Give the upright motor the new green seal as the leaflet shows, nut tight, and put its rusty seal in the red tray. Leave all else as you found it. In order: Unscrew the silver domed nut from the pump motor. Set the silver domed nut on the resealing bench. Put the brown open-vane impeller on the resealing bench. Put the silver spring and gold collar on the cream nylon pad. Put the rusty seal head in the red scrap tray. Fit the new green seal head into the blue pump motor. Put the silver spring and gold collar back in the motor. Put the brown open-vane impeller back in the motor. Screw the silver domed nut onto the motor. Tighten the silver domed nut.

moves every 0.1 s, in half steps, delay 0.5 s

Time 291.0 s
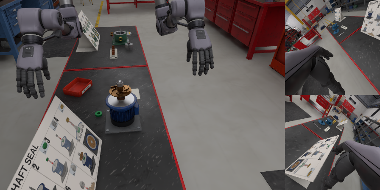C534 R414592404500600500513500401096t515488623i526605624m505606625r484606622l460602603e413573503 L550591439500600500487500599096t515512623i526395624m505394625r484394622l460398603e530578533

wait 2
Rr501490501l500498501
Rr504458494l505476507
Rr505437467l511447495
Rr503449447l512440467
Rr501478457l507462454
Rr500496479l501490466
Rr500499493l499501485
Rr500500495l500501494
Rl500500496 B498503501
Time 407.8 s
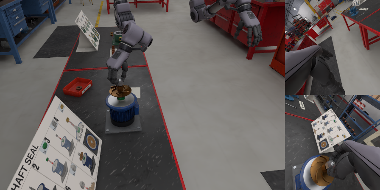C534 R473618455499600501432500427023t512526624i522565625m505564625r488543556l472540551e474577553 L627591511500600500467500595096t515512623i526395624m505394625r484394622l460398603e588578599

R496500460500468500500l500499505
R484500465498468499500t502500500r500500504l500499504
R478500474498466499500t500502500l500499504
R471500490500466500500t498505500r500500502
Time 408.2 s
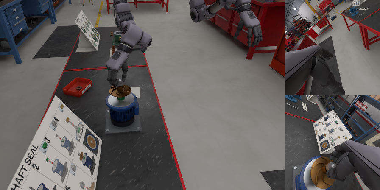C534 R474618453499600501437500422034t512520624i523570625m505569625r488542557l472539552e474577552 L627591511500600500467500595096t515512623i526395624m505394625r484394622l460398603e588578599

R469500506500466500500t495506500
R473502524502466501500t493503500
R486506538502466501500t492497501m500501501
R508508539502466501500t494493501
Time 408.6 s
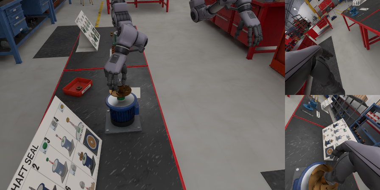C534 R473618445500600500457500410045t519513624i523575625m505574625r489540565l473538557e470576548 L628591510500600500467500595096t515512623i526395624m505394625r484394622l460398603e588578599

R526508536501466498500t496490502
R540506523501466498500t499490502
R545504510501468498500t502492501
R544500491501468498500t504497501
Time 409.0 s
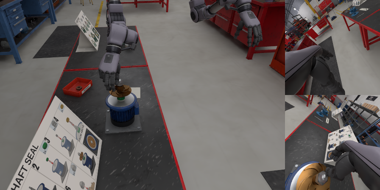C534 R468617446499600500479500402032t517527623i523575625m505574625r489540566l473538559e462578550 L627591510500600500467500595096t515512623i526395624m505394625r484394622l460398603e589578599

R535498476500468500500t506501500
R519498468500468500500t505505500
R503498466501468498500t504508499
R485498471500466500500t501510499
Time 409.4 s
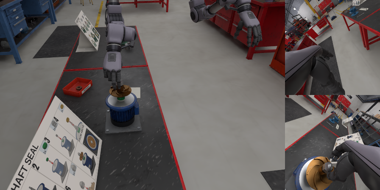C534 R473619452499600500504500400043t509516625i523575625m505575626r489540566l473538559e459580555 L627591511500600500467500595096t515512623i526395624m505394625r484394622l460398603e588578599

R472498482498466499500t497511499
R465500501499466502500
R466504520502468501500t493500500
R480506536502466501500t494495501
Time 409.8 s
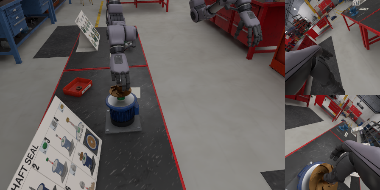C534 R480619449499600501524501403050t516510625i523575625m505575626r489540566l473538559e461578551 L627591511500600500467500595096t515512623i526395624m505394625r484394622l460398603e588578599

R493506544502466501500t496490501
R511508544502468499500t499488502
R527508540502468499500t503487502
R539504525501468498500t506493501
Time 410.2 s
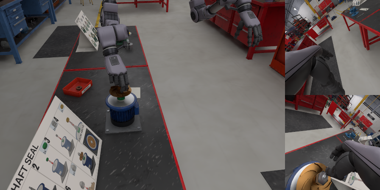C534 R476618445499600500549500413031t518528623i523575625m505575626r489540566l473538559e454576545 L627591510500600500467500595096t515512623i526395624m505394625r484394622l460398603e589578599

R544502507501468498500t507499500
R537500491502468499500t506504500
R528498480502468499500t504508500
R509498471500466500500t501511500
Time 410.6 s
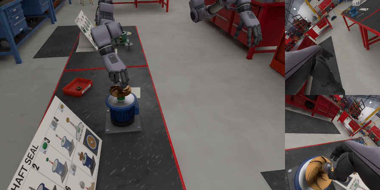C534 R474618451499600500566501425038t508521624i523575625m505575626r489540566l473538559e447576548 L627591510500600500468500595096t515512623i526395624m505394625r484394622l460398603e588578598

R494498469500466500500t497511500
R475498477500466500500t495507500
R461500492500466500500t493500500
R458504512500466500500t493496500
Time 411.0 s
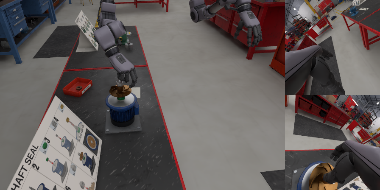C534 R483619454500600501583501444050t518509625i523575625m505575626r489540566l473538559e450576545 L627591511500600500467500595096t515512623i526395624m505394625r484394622l460398603e588578599

R458504526502468501500t494491501
R464504536502468501500t498488501
R472504536502470501500t501489501
R484502523502480501500t503494500
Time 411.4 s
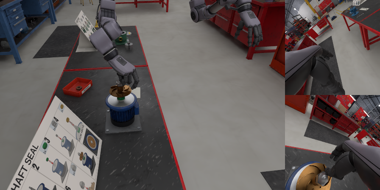C534 R482618449500600500594500466032t519527624i523575625m505575626r489540566l473538559e451570535 L628591510500600500467500595096t515512623i526395624m505394625r484394622l460398603e588578599

Rt502499500
Rt502502500
hold
R503500503
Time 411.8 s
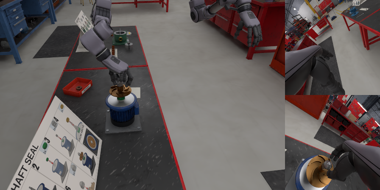C534 R475619453500600500599500489039t512520624i523575625m505575626r489540566l473538559e445568533 L627591510500600500467500595096t515512623i526395624m505394625r484394622l460398603e588578599

R512500509
R522500518
R532502519
R540502514
R544500499
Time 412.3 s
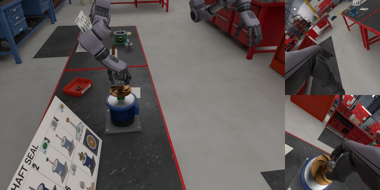C534 R473619455500600500600500495041t514518624i523575625m505575626r489540566l473538559e444567533 L627591510500600500467500595096t515512623i526395624m505394625r484394622l460398603e588578599

R538500483t500504500
R523498467t498506500
R507496456t495506499
R484496459t492502499
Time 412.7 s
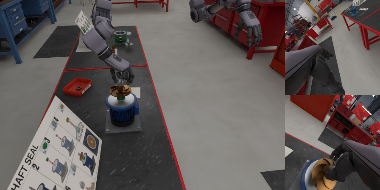C534 R477619458500600501600500495042t515517624i523575625m505575626r489540566l473538559e445570536 L627591510500600500467500595096t515512623i526395624m505394625r484394622l460398603e588578599

R464500472t492497500
R457502497t495493501
R461502515t498491501
R473504532t501490501
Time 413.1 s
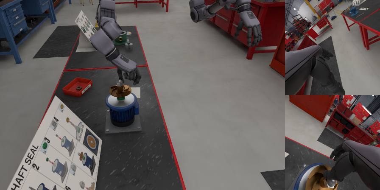C534 R484620457500600501600500494040t521520625i523575625m505575626r489540566l473538559e452569534 L627591511500600500467500595096t515512623i526395624m505394625r484394622l460398603e588578599

R491504541t504491501
R515504539t507495501
R530504526t507500501
R538502504500500500500t506505501
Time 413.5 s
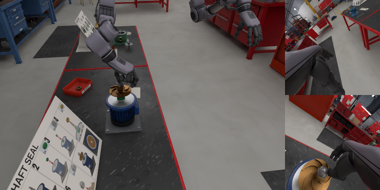C534 R480619451500600500600500495032t511527623i523575625m505575626r489540566l473538559e451565529 L627591510500600500467500595096t515512623i526395624m505394625r484394622l460398603e588578599

R537502487t504508500
R526500470t501511500
R509498459t496512499
R486496457t495509499
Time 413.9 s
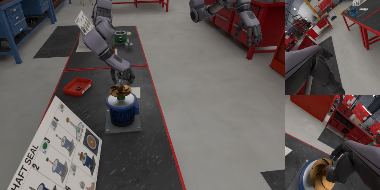C534 R478619457499600500600501495047t511512624i523575625m505575626r489540566l473538559e446569535 L627591510500600500467500595096t515512623i526395624m505394625r484394622l460398603e588578598

R465498468t493500500
R452502494t492495501
R451504512t493490501
R454504525t496486502
